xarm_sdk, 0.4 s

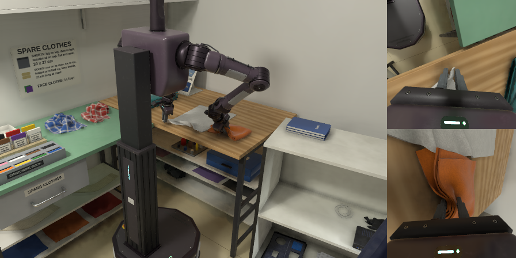R 456 -147 833, 64 0 -76, 76 0 64, 25. L 317 228 836, 12 29 -95, 36 88 31, 16. Base. Camera -1002 -1077 1661, 70 57 -43, 64 -77 2
right.set_servo_cartesian([455.9, -146.7, 833.3, 139.9, 0.0, 89.8])
right.set_gripper_position(189)
left.set_servo_cartesian([317.5, 228.5, 835.7, 161.8, -0.1, 157.7])
left.set_gripper_position(125)
base.move(0.0, 0.0, 0.0)

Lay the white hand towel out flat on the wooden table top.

right.set_servo_cartesian([454.5, -146.2, 835.1, 140.0, 0.0, 89.8])
left.set_servo_cartesian([316.1, 229.7, 838.8, 161.8, -0.1, 156.8])
left.set_gripper_position(275)
base.move(-0.2, -0.2, 0.0)
